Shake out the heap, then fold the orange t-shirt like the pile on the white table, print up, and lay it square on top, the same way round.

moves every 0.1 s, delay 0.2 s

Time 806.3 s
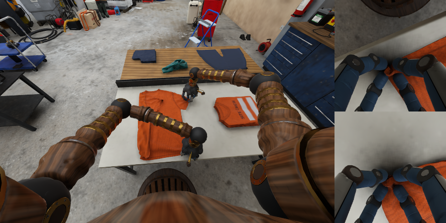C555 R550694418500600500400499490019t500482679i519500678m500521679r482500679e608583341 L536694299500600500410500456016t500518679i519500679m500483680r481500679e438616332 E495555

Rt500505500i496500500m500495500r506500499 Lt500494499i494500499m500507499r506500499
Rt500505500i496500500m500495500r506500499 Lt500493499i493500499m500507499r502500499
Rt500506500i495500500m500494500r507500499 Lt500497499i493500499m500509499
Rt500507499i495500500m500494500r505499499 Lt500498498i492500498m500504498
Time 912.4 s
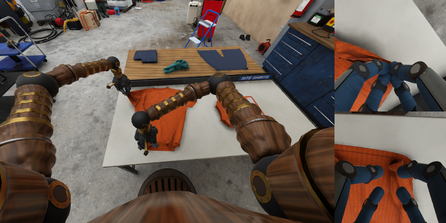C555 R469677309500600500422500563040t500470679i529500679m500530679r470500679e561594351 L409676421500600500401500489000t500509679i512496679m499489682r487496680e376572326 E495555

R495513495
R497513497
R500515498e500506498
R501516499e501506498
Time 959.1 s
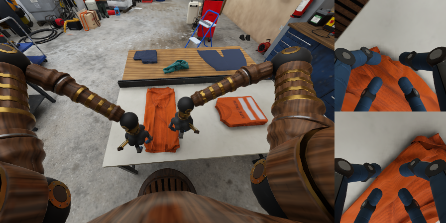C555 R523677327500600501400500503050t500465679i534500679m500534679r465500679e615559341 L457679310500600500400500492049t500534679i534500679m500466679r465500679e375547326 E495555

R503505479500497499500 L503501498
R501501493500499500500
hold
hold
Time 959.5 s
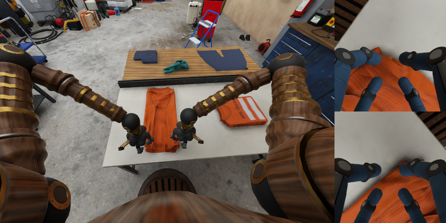C555 R525680316500600501400500496050t500465679i534500679m500534679r465500679e614563341 L458680310500600500400500496049t500534679i534500679m500466679r465500679e377548327 E495555

R500499499
hold
L499500499
R499500499
hold
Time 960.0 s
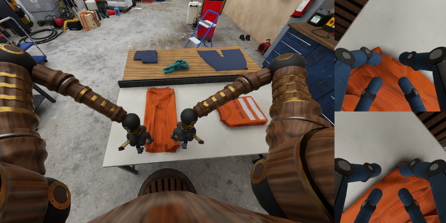C555 R525680316500600500400500496050t500465679i534500679m500534679r465500679e614563341 L458681310500600500400500496049t500534679i534500679m500466679r465500679e376548327 E495555

hold
hold
R492505492 L507505498
R483511484 L514511498
R481514482 L514514498
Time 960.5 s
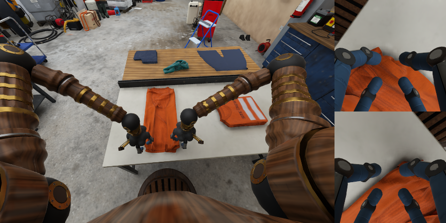C555 R524680316500600500400500497050t500465679i534500679m500534679r465500679e613565342 L458681310500600500400500496049t500534679i534500679m500466679r465500679e377550328 E495555

R484514485 L512514498
R488514489 L509514498
R492515492 L506514498
R496517496e492512502 L503517498
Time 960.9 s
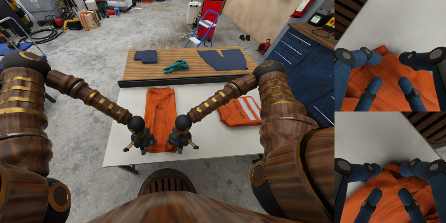C555 R517687309500600500400500496050t500465679i534500679m500534679r465500679e604576345 L464687309500600500400500496049t500534679i534500679m500466679r465500679e382558331 E495555

R498518498 L501519499
R499516499 L501517499e504513502
R500513499 L500513499
R501507499 L500507499
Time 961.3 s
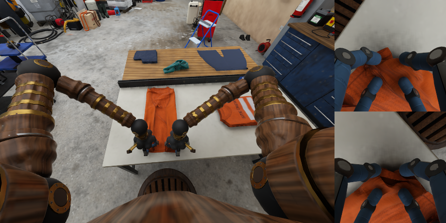C555 R515694308500600500400500496050t500465679i534500679m500534679r465500679e602581346 L465694309500600500400500496049t500534679i534500679m500466679r465500679e384565332 E495555

R500502499
Lm500498501
Rt500503500i497500500m500498501r502500501 Lt500497500i497500500m500501501r501500501
Rt500505500i494500500m500496501r504500501 Lt500494500i495500500m500503501r503500501
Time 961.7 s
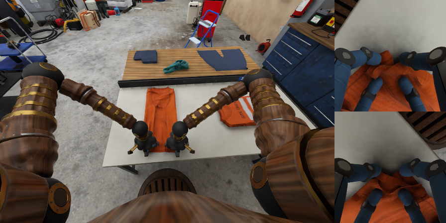C555 R515696309500600500400500496049t500465679i534500679m500534678r466500678e601582346 L465697309500600500400500496048t500534679i534500679m500466678r466500678e384566332 E495555

Rt500505500 Li495500500
Rt500505500i494500500m500495500r505500500 Lt500494500i495500500m500504501r504500501
Rt500505500i494500500m500494500r505500500 Lt500494500i495500500m500504501r504500501
Rt500505500i494500500m500494500r505500500 Lt500494500i495500500m500505500r504500500
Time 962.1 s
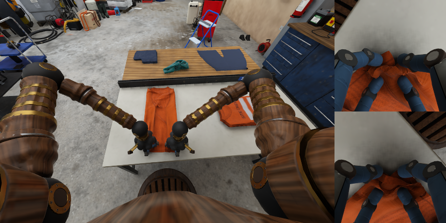C555 R515696309499600501400499496041t500470679i529500679m500531679r469500679e602582345 L465696309500600501400501496040t500529679i530500679m500469679r469500678e384566332 E495555

Rt500505500i494500500m500494500r505500500 Lt500494500i494500500m500505500r505500500
Rt500505500i494500500m499494500r505500500 Lt500494500i494500500m500505500r505500500
Rt500505500i494500500m499494500r506500500 Lt500494499i494500499m500505500r505500500
Rt500506499i493500499m499494499r506500499 Lt500494499i494500499m500505500r505500500
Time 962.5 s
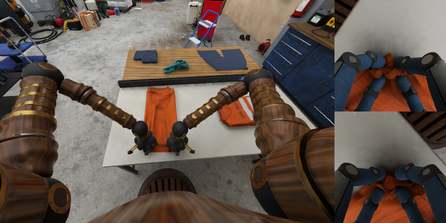C555 R515696309499600501400499496029t500477679i523500680m501525679r474500679e602582345 L465696309501600501400501496027t500521679i524500679m500475679r474500679e384566332 E495555

Rt500506499i493500499m499493499r501500499 Lt500494500i494500500m500505500r500499500
Rt500505499i493500499m499493499 Lt500495500i495500500m499500500r499500500
Rt500505500i494500500m499496500 Lt500494500i494500500m500499500
Rt500505500i494500499m500499499 Lt500493499i493500499
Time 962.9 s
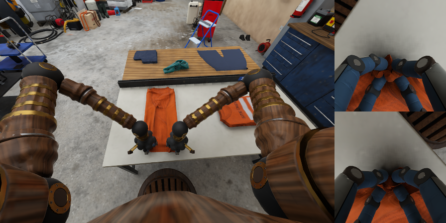C555 R515696309499600500400499496017t500483679i516500679m500520680r476500679e602582346 L465696309501600501400501496017t500515680i518500680m500478679r476500679e384566332 E495555

Rt500506500i493500499m500500499r500501500 Lt500493499i493501499
Rt500507499i492500500 Lt500496498i496501498m500502500r502500500
Rt500507499i491499501 Lt500485491i479502488m500519491r518500491
Rt500507499i491500499 Lt500474482i464502474m500534479r534500480
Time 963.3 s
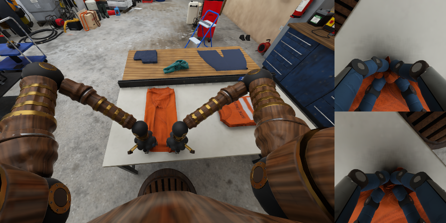C555 R515696308499600500400499496013t500487680i511500680m500520679r475500679e602582346 L465696309500600500400500496015t500512681i515498681m500477679r475500679e384566332 E495555

Rt500508499i494499498 Lt500467475i455503463m500541469r540500470
Rt500510499 Lt500469477i456503464m501536472r534500475
Rt500516490i476498487m501480490r517500492
Rt500527480i458497472m501464477r533500480 Lr533501475
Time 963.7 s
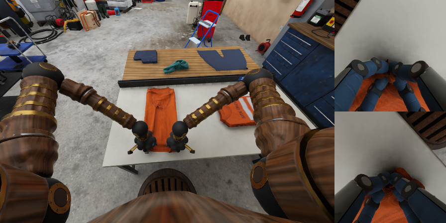C555 R515696308500600500400500496011t500490682i509502683m499521680r475500679e602582346 L465697309500600500400500496005t500509679i514497679m499484676r484499675e384566332 E495555

Rt500535471i446497458m501453465r540500471
Rt500534474i447497458r536500473
Rt500533475m503455466
Rr535499474
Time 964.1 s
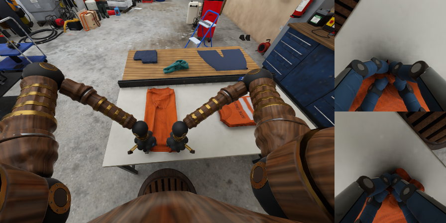C555 R515696308500600500400500496007t500493680i506503682m497519679r483501675e602582346 L465697309500600500400500496005t500509679i514497679m499484676r484499675e384566333 E495555

hold
R501500499 L500499498
R501497497 L500496496
R500493494 L501493493
R500491492 L501490491
R501491491 L501490490
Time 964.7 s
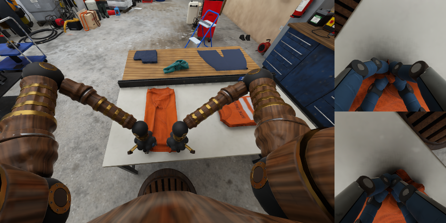C555 R515695307500600500400500496006t500493680i506503682m496518679r483500675e602582345 L465696308500600500400500496005t500509679i514497679m499484676r484499675e384565332 E495555

R501492490 L501492489
R500494490 L500495489
R500497490 L500498488
R500499488 L501499487
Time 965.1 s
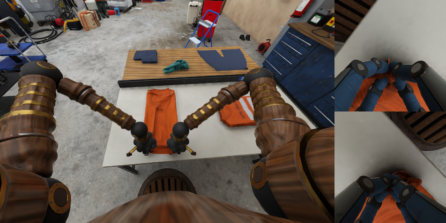C555 R515692304500600500400500496005t500493680i506503682m495518679r483500675e601581346 L466692304500600500400500496005t500509679i514497679m499484676r484499675e383565332 E495555

R501499486 L501498486
R501498485 L500498485e502503501
R500499485 L500499483e502505501
R500499484 L501499483e503507501
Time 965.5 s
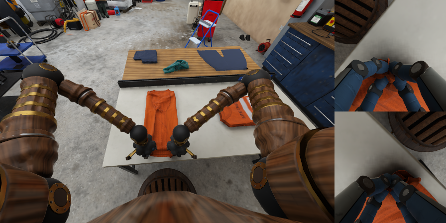C555 R516691299500600500400500496005t500493680i506503682m495518679r483500675e600584345 L466691299500600500400500496005t500509679i514497679m499484676r484499675e384567332 E495555

R500499484 L501499483
R500500489 L501500489
hold
hold
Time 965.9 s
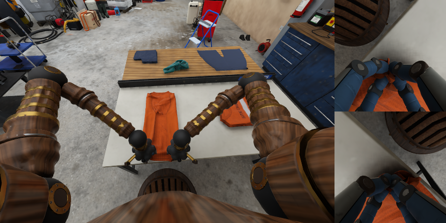C555 R516690293500600500400500496005t500493680i506503682m495518679r483500675e598588346 L466691292500600500400500496005t500509679i514497679m499484676r484499675e385571332 E495555

hold
hold
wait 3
R500489507497500499500 L499489506497500500500
R499478515493500499500e510466503 L498478514493500499500
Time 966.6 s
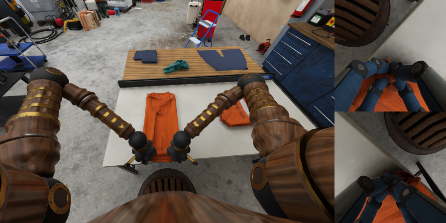C555 R516691292500600500400500496005t500493680i506503682m495518679r483500675e598588346 L466691292500600500400500496005t500509679i514497679m499484676r484499675e385571333 E495555

R498473519492500499500 L499474519492500499500
R498474520492500499500 L499474520492500499500
R499475521492500499500 L499474521492500499500
R498475521492500500500 L499475522492500499500
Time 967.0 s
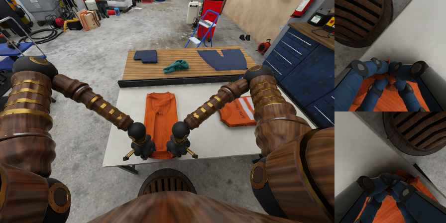C555 R515681299501600491400501496005t500493680i506504682m495518679r483500675e603573346 L465682298501600491400500496005t500509679i514497679m499484676r484499675e382553331 E495555

R498475523492500500500 L499475523492500499500
R498475524492500499500 L498475524492500499500
R498475525494500499500 L498474525494500499500e492482491
R498474527496500499500 L498474526496499499500e492485491
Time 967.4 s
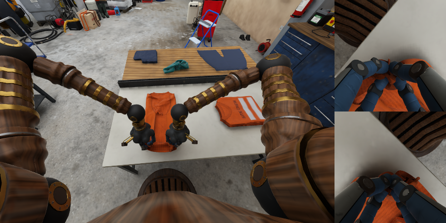C555 R514670308502598479400501496005t500493680i506504682m495518679r483500675e607562345 L465671308502598479400501496005t500509679i514497679m499484676r484499675e379540327 E495555

R498473528497500499500 L498473527496500499500e493488492
R498473529497500500500 L498473529496500500500e494492494
R498474531497500500500 L498474531497500500500e496495496
R499476532496500499500 L498476532497500500500e500498499
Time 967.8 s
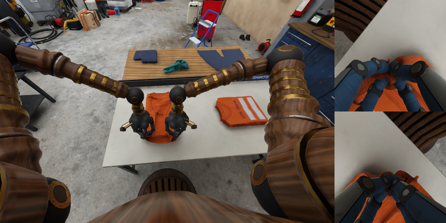C555 R514659320503596472400502496005t500493680i506504682m495518679r483500675e610555343 L464659320503596472400502496005t500509679i514497679m499484676r484499675e376534323 E495555

R498479532496500499500 L497479533496500500500e501500501
R497482533497500499500 L497482532497500500500e503503503
R498485532 L498485532e504503504
R498487531 L498487531e507504506
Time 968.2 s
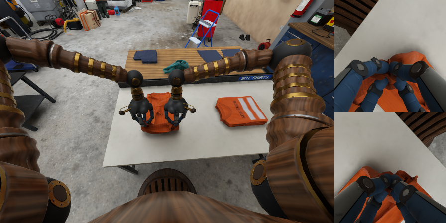C555 R513649335503594467400502496005t500493680i506504682m494518679r483500675e608551343 L463649334504594467400502496005t500509679i514497679m499485676r484499675e376532323 E495555

R498489531 L498488531500500500500e507504506
R498489532 L498489532e509504507
R498490533 L498491533e511506509
R498492533 L498492533e511506509
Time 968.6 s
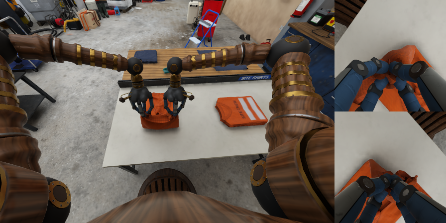C555 R512643349504594466400503496005t500493680i506504682m494518679r483500675e605550345 L462643349504594466400503496005t500509679i514497679m499485676r484499675e379533324 E495555

R498494533 L498494533e512508510
R498496530 L498496530e512509510
R499497518 L499497518
L500498505
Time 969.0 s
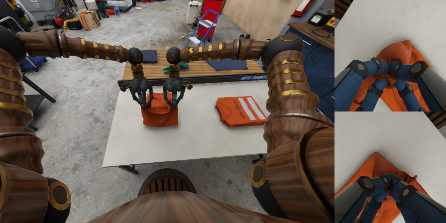C555 R511640364504594465400503496005t500493680i506504682m494518679r483500675e601550347 L462640364504594466400503496005t500509679i514497679m499485676r484499675e383535328 E495555

R500499498
hold
hold
hold
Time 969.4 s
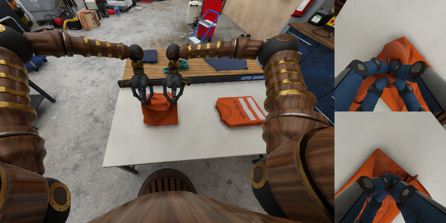C555 R511640367504594466400503496005t500493680i506504682m494518679r483500675e600550347 L461640367504594466400503496005t500509679i514497679m499485676r484499675e384535328 E495555

R500500500
L500500499
hold
hold
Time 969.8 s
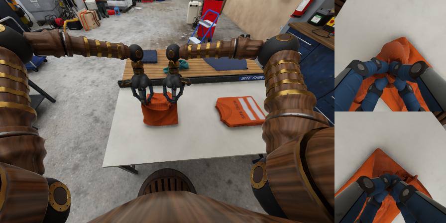C555 R511640368504594466400503496005t500493680i506504682m494518679r483500675e600550347 L461640367504594466400502496005t500509679i514497679m499485676r484499675e384536328 E495555

hold
hold
R499506521501500500500e488506505 L499506521501500500500
R498513542502500501500e479512509 L498513542502500500500
R498517550503500501500e478516509 L498517549503500501500
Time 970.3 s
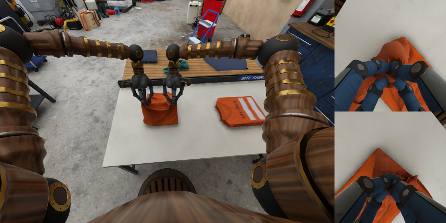C555 R511640372504594467400503496005t500493680i506504682m494518679r483500675e598550348 L461641371504594467400503496005t500509679i514497679m499485676r484499675e385537330 E495555

R498518547504500500500e476516509 L498518547503500501500
R498518542504500500500e474517509 L499517542504500500500
R498517538504500500500e474518508 L498517538504500500500
R499518535505500500500e475516507 L498518534504500501500
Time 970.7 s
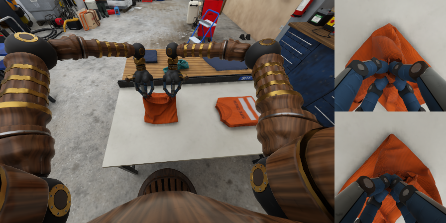C555 R510648389503595469400502496005t500493680i506504682m494518679r483500675e591555350 L461648389503595469400502496005t500509679i514497679m499485676r484499675e392544334 E495555

R499520532505500500500e476516506 L498520531504500501500
R498520529505500501500 L499521529505500501500
R498522527504500501500 L499522526505500501500e524524510
R499523525504500500500 L499522525504500500500e526523509
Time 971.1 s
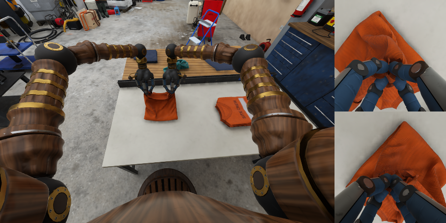C555 R509657407502597474400502496005t500493680i506504682m494518679r483500675e580563353 L460657406503597474400502496005t500509679i514497679m499484676r484499675e404555340 E495555

R499523523505500500500 L499523524504500500500
R499524522505500500500 L499525521505500501500
R499525520505499500500 L500525520505500501500
R499526518504500500500 L499526518505500501500
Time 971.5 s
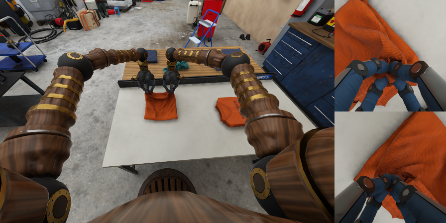C555 R509668418502598479400501496005t500493680i506504682m494518679r483500675e571571354 L459668417502598479400502496005t500509679i514497679m499484676r484499675e413565342 E495555

R499527516504500500500 L500527515504500500500
R499527512505500501500e478519499 L500528512504500500500
R499526509505500501500e481517499 L499526509504500501500
R500516504 L499515504
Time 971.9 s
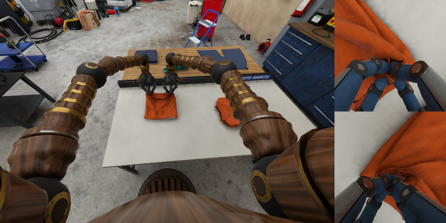C555 R509681426502599484400501496005t500493680i506504682m494518679r483500675e564579353 L459681425502599483400502496005t500509679i514497679m499484676r484499675e422576343 E495555

R500505500
L500498499
R500498498 L500499498501500500500
hold
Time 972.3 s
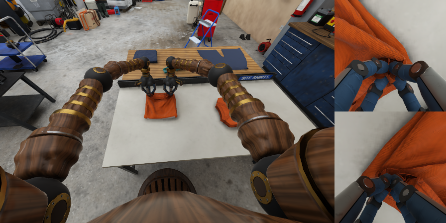C555 R508685427501599486400501496005t500493680i506504682m494518679r483500675e562581353 L459685427501599486400501496005t500509679i514497679m499484676r484499675e425579343 E495555

L500498498501500500500
hold
R500498498
hold
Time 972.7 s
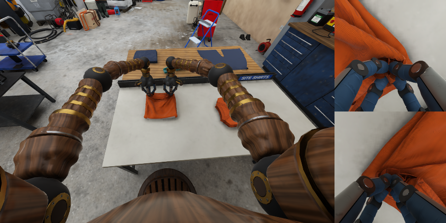C555 R508685428501599486400501496005t500493680i506504682m494518679r483500675e562581353 L459685427501599486400501496005t500509679i514497679m499484676r484499675e424579343 E495555

hold
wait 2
R501486489499500499500 L501486488499500500500e495492501
R501472480497500499500 L501473477497500499500e481476500
R501466477497500500500 L500466472497500499500e476474499
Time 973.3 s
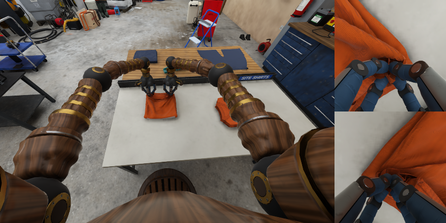C555 R508684427501599486400501496005t500493680i506504682m494518679r483500675e564579353 L459684426501599486400501496005t500509679i514497679m499484676r484499675e421576343 E495555

R501469475496500500500 L501468471496500499500e481480498
R501472475496500500500 L501471471496500500500
R501473475496500500500 L501473471496500500500
R501475473496500500500 L501475471495500499500
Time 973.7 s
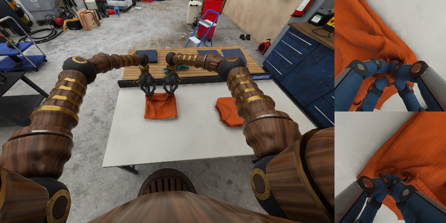C555 R509672419502598482400502496005t500493680i506504682m494518679r483500675e572572354 L459673416502598483400501496005t500509679i514497679m499484676r484499675e411565342 E495555

R501476471495500500500e510487499 L501476470495500499500e487485495
R501477468496500499500 L502477466496500499500e484483493
R501477465496500499500 L502477462496500499500e483482492
R501477459496500500500 L502477458496500499500e482483491
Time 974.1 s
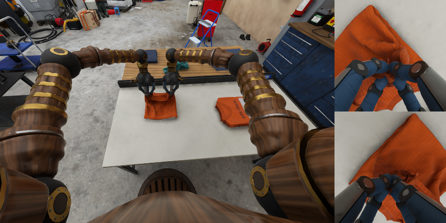C555 R509661405503597477400502496005t500493680i506504682m494518679r483500675e583562352 L460661402502597477400501496005t500509679i514497679m499484676r484499675e399553338 E495555

R502478456496500500500 L502478456496500500500e482484490
R503479455496500500500 L502479455496500500500e482485489
R502480456496500500500 L502480456496500499500e483486489
R502482460496500500500 L502483460496500499500e487489491
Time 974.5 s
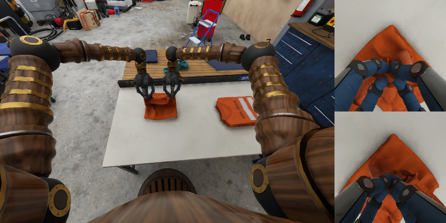C555 R510651388503596473400502496005t500493680i506504682m494518679r483500675e593556350 L461652384503596473400502496005t500509679i514497679m499484676r484499675e390543333 E495555

R501485465496500500500 L501486466496500500500e491491493
R501490474496500499500 L501490475496500500500e495496496
R501494484496500499500 L501493484496500499500e498501499
R500499495 L500499496
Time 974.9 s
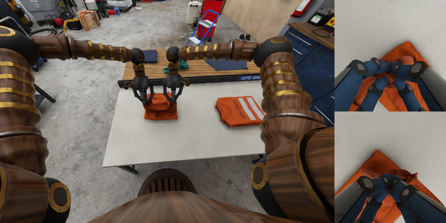C555 R511644372503595469400502496005t500493680i506504682m494518679r483500675e599551348 L461645368503595469400502496005t500509679i514497679m499485676r484499675e384537329 E495555

R499504506498500500500 L499504506498500500500
R498510515498500500500 L499510514498499500500
R498514521 L499514521
R499518526499500500500 L499518527499500500500e518523514
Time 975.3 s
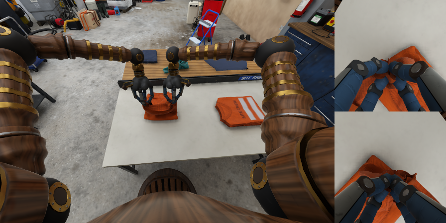C555 R511645372504594466400503496005t500493680i506504682m494518679r483500675e597554349 L461645368504594466400502496005t500509679i514497679m499485676r484499675e385540330 E495555

R499520529 L498520529e521525515
R498522531500500500500 L498522530500500500500e522525514
R498523531500500500500 L498523531500500500500
R499523528500500499500 L498522529
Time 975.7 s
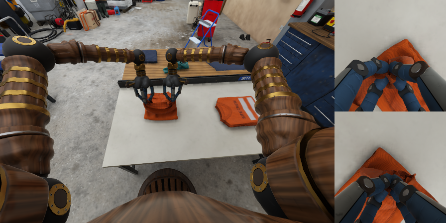C555 R510653384504593463400502496005t500493680i506504682m494518679r483500675e589562351 L461654380504593463400502495005t500509679i514497679m499485676r484499675e392550335 E495555

R499522525e472517505 L499523525500500500500
R498521522501500500500 L499522522
R499521520 L499522519
R500523518 L499522518e527522508
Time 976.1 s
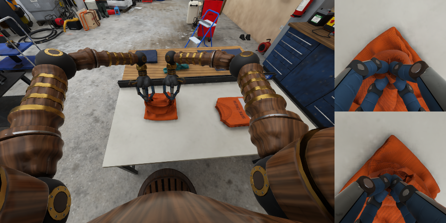C555 R509664396504592462400503496005t500493680i506504682m494518679r483500675e578570353 L460664393505592462400503495005t500509679i514497679m499485676r484499675e402562339 E495555

R500524517 L500523517
R499525516 L500524517
R499525516 L499526515
R499526516 L500527515
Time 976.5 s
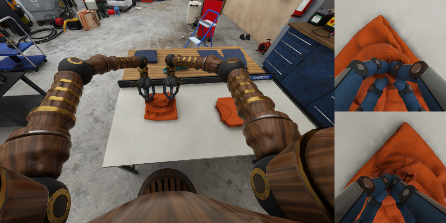C555 R509673404504592462400502496005t500493680i506504682m494518679r483500675e571576354 L460673400505592462400503495005t500509679i514497679m499485676r484499675e409568341 E495555

R500525513 L500525513
R500515507 L500515507
hold
hold
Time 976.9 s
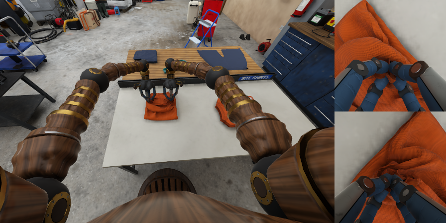C555 R509686412504592462400502496005t500493680i506504682m494518679r483500675e557586352 L460686408505592462400503495005t500509679i514497679m499485676r484499675e423582342 E495555

hold
hold
hold
hold
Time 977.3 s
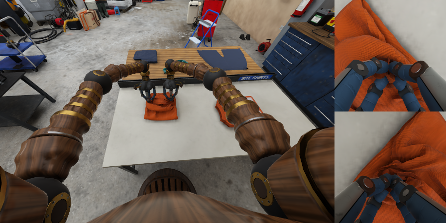C555 R509686412504593463400503496005t500493680i506504682m494518679r483500675e557586353 L460686409504593463400503495005t500509679i514497679m499485676r484499675e423582343 E495555

hold
R501484491e508489503 L501484490501500500500e490488500
R501469483501500500500e525477504 L501469482e473471500
R502461479502500500500e530473504 L500461477502500500500
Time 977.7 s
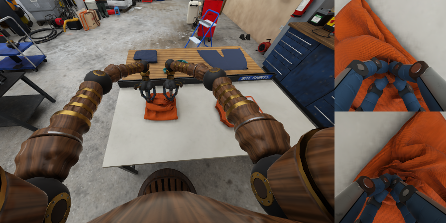C555 R509686412504593463400503496005t500493680i506504682m494518679r483500675e560584353 L460686408504593463400503495005t500509679i514497679m499485676r484499675e420579342 E495555

R501460476 L501460475
R502461475501500501500 L501461474501500500500
R502464475501500501500 L501465473501500500500
R502467474e520479497 L501468472e481472492
